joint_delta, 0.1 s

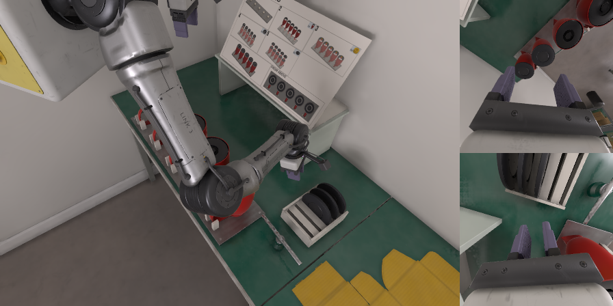R joints -24 31 19 93 22 -74 84, 245 -576 945, 3 -25 -97, -100 9 -5, 24. L joints 94 -2 -107 94 94 -72 -169, 422 -119 1252, 0 0 -100, -99 -12 0, 71. Torso joints 643. Base. Camera -322 -588 1691, 58 25 -78, 40 -92 0

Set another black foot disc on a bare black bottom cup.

R560506547376494474575500 L499500500500500500500500 B500500500
